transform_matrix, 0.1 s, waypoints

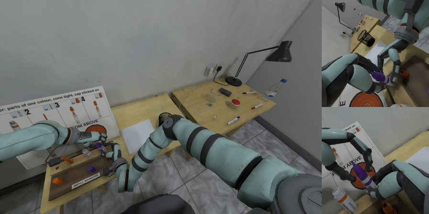R 468 141 69, 51 83 -24, 85 -52 0, 14, tips 12 24 104, 16 50 105, 4 51 105. L 468 148 110, 3 -1 -100, -23 97 -1, 25, tips 12 -20 105, 17 -58 106, 3 -58 105. Base. Camera 198 -26 613, 62 -26 -74, -31 -95 8
right matrix: 0.123 0.853 0.507 0.468 0.206 -0.521 0.828 0.141 0.971 0.003 -0.240 0.069; gripper: 0.014; thumb: 0.012 0.024 0.104; index: 0.016 0.050 0.105; middle: 0.004 0.051 0.105
left matrix: -0.972 -0.233 0.029 0.468 -0.233 0.972 -0.006 0.148 -0.027 -0.012 -1.000 0.110; gripper: 0.025; thumb: 0.012 -0.020 0.105; index: 0.017 -0.058 0.106; middle: 0.003 -0.058 0.105
base: 0.000 0.000 0.000

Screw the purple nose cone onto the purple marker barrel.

right matrix: 0.127 0.854 0.505 0.468 0.209 -0.521 0.828 0.141 0.970 0.001 -0.245 0.068; gripper: 0.000; thumb: 0.014 0.043 0.098; index: 0.016 0.037 0.100; middle: 0.004 0.046 0.103
left matrix: -0.700 -0.714 0.029 0.467 -0.714 0.700 -0.016 0.147 -0.009 -0.032 -0.999 0.111; index: 0.018 -0.058 0.106
